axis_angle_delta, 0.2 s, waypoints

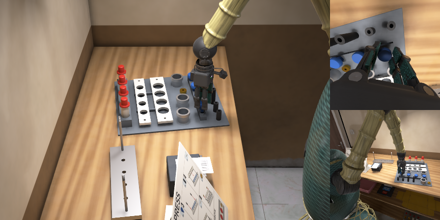R 608 -268 78, -1 0 -100, 3 100 0, 35. Base. Camera 200 1129 1088, 31 -75 -59, -93 -37 -2

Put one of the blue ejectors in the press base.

position: 0.3 1.3 4.1; rotation: -1.00 -0.08 0.06 0.1; gripper: 0.1
base: 0.0 0.0 0.0
